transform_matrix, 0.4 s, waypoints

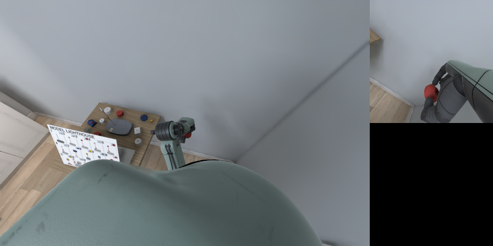R 376 228 988, 7 -25 -97, 97 26 0, 24, tips 22 27 129, 22 86 131, 8 54 76, -14 52 67. Base. Head 35 58. Camera 86 39 1659, 44 30 -85, 57 -82 0
matrix: -0.250 0.966 0.069 0.376 0.933 0.259 -0.248 0.228 -0.258 0.003 -0.966 0.988; gripper: 0.024; thumb: 0.022 0.027 0.129; index: 0.022 0.086 0.131; middle: 0.008 0.054 0.076; ring: -0.014 0.052 0.067
base: 0.000 0.000 0.000
head: 0.610 1.011

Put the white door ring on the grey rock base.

matrix: -0.250 0.966 0.069 0.376 0.933 0.259 -0.248 0.229 -0.258 0.002 -0.966 0.988; gripper: 0.009; thumb: 0.022 0.033 0.127; index: 0.023 0.079 0.128; middle: 0.008 0.053 0.077
base: 0.021 0.001 0.070
head: 0.609 1.011
